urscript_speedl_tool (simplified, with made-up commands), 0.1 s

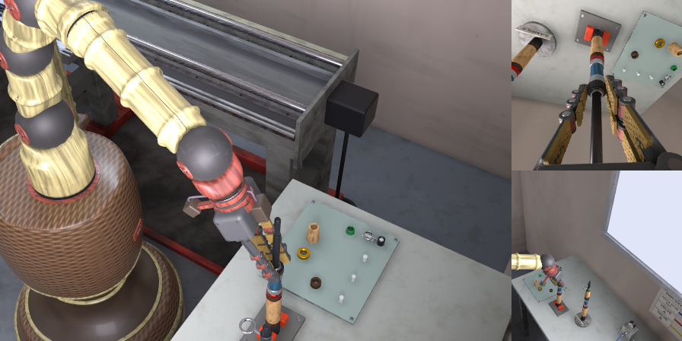R 32 920 600, 38 92 -9, 19 2 98, 28. Camera 1166, 0 75 67, 100 0 0

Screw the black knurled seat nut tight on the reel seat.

speedl(in_tool([-0.003, 0.008, 0.004, 0.59, -0.01, 1.40]), a=5)
rq_move(211)
